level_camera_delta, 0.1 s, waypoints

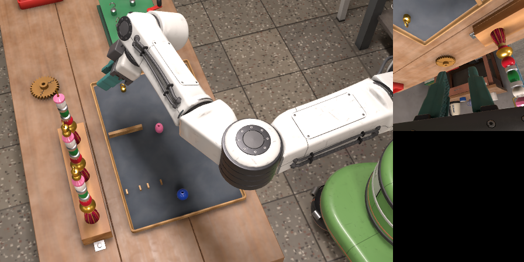R -206 935 786, -63 77 11, -18 0 -98, 30. Base. Camera 1095, 0 83 56, 100 0 0

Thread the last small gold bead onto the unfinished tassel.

R510509512500511500500 B500500500
